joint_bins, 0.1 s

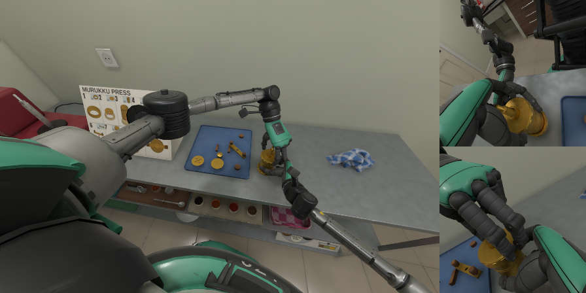R joints 29 39 -67 102 -27 -34 148, 495 -6 42, 36 79 -49, 91 -42 0, 50, tips 15 13 124, 24 76 125, 6 78 125, -10 43 56, -22 42 51. L joints 78 12 -86 52 115 -84 -98, 495 -2 103, 0 -1 -100, 68 74 -1, 66, tips 13 -7 124, 24 -87 125, 6 -87 126, -10 -42 56, -22 -41 51. Torso joints 307. Base. Head 23 46. Camera 102 31 560, 59 27 -76, 39 -92 -3

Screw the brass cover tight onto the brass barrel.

128 128 128 128 128 128 128 92 128 128 128 128 128 128 128 128 128 128 128 128 128 128 128 126 144 128 154 120 155 169 192 128 130 128 128 126 128 128 125 128 128 128 129 128 128 129 128 128 128 128 128 128
